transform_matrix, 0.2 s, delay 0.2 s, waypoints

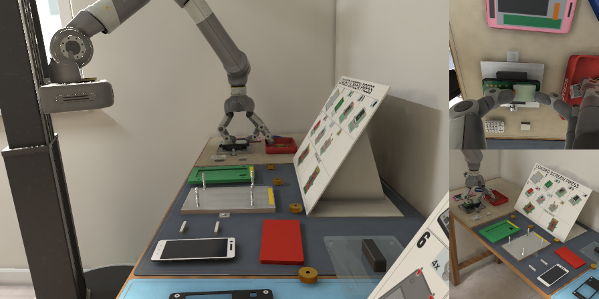R 596 -51 36, 0 0 -100, 91 -42 0, 34, tips 0 -30 158, 30 111 168, 0 28 160, -30 111 167. Camera 145 -1203 326, 31 92 -25, 94 -33 -6
matrix: 0.420 0.907 0.005 0.596 0.907 -0.420 0.004 -0.051 0.005 0.003 -1.000 0.036; gripper: 0.034; thumb: 0.000 -0.030 0.158; index: 0.030 0.111 0.168; middle: 0.000 0.028 0.160; ring: -0.030 0.111 0.167

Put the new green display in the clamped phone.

matrix: 0.422 0.907 0.008 0.598 0.907 -0.422 0.011 -0.052 0.014 0.003 -1.000 0.036; gripper: 0.019; thumb: 0.000 -0.028 0.157; index: 0.030 0.111 0.167; middle: 0.000 0.024 0.159
